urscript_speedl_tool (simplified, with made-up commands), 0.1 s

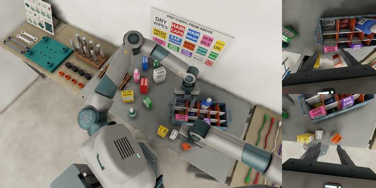R 227 903 135, 0 100 -1, 82 -1 -57, 70. L 233 918 340, -1 94 -34, 100 -1 -6, 94. Base. Camera 1890, -3 90 43, 100 3 0

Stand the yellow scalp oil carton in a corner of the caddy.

right: speedl(in_tool([0.003, -0.233, 0.027, 0.00, 0.00, 0.00]), a=5)
right: rq_move(116)
left: speedl(in_tool([0.071, -0.229, -0.018, -0.04, -0.01, -0.08]), a=5)
left: rq_move(69)
set_base([0.000, 0.000, 0.00])
